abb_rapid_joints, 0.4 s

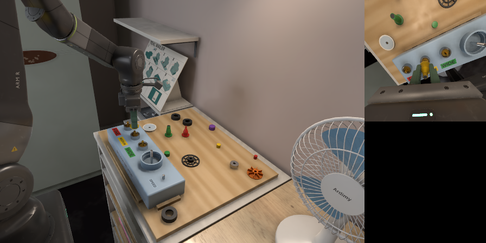R joints -35 28 96 0 56 54, 448 188 1024, 0 0 -100, -34 -94 0, 20. Torso joints 508. Base. Camera 200 -486 1464, 48 71 -52, 85 -53 5
MoveAbsJ [-34.5,27.9,96.5,0.0,55.8,54.4], vmax, fine, tool0;
g_MoveTo 19.7;
Set_torso [508.2];
Set_base [0.0,0.0,0.0];

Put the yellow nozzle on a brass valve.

MoveAbsJ [-34.5,29.4,97.4,0.0,53.4,54.4], vmax, fine, tool0;
g_MoveTo 0.3;
Set_base [0.0,0.1,0.0];
